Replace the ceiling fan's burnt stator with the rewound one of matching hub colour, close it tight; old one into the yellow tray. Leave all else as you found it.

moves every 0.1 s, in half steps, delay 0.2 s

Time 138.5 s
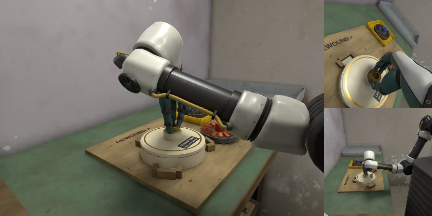C518 R506553376500600501541500591026t514525624i523567625m505566624r489543556l478542551e557531308

R496496498500496500500t499499500i500501500m500501500
R497496500497492500500t500497500i500503500m500503500
R499496499497482500500t500496500i500505500m500505500
R497498497499450499500t501495499i500506500m500507500r500498504l500499501
R499500496499418499500t502497500m501504501r500499503l501498505
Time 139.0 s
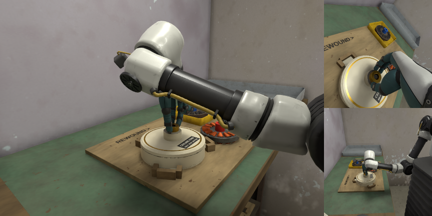C518 R505552377499600500535500594033t513521624i524570625m505569625r489543556l478542551e558531308

R502498496500400500500t502499500i500502500r500498507l500499504
R503496497501396501500t501501500l500499503
R503496497500394500500r500500504l500500502
R500496497500400500500t500501500r500500502
R499498496499438501500r500500502l501500502
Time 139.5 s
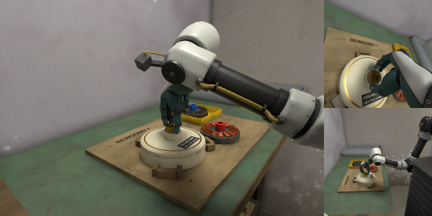C518 R506553377500600500453500588040t515519624i524574625m506573626r490540563l478540556e580533315

R499498496499474501500
Rr500500502l501500502
hold
hold
Rt500505500i500495500m500494500l500499501
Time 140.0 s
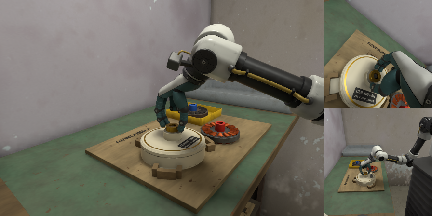C518 R506553376500600500430500572039t515520624i524574625m506573626r490541566l479540559e589530322

R500498497
Rm500494499
Rt500504500i500495500m500494499
Rt500499500m500499499
Rt500501500i500499500
R500498497t501515496i499494498m500493497r500500498l501501499
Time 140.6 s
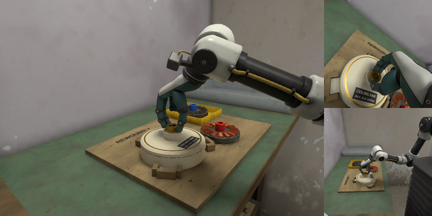C518 R506553376500600500430500572030t515523624i524568626m506568625r490540566l478539560e589530322

Rt503530490i498488496m499486495r500500497l501500497
Ri498487496m499486495l501501497
Ri498487496m499485495r500500497
Rr500500497l501501498
Rl500500498
Rr500500497l500500498
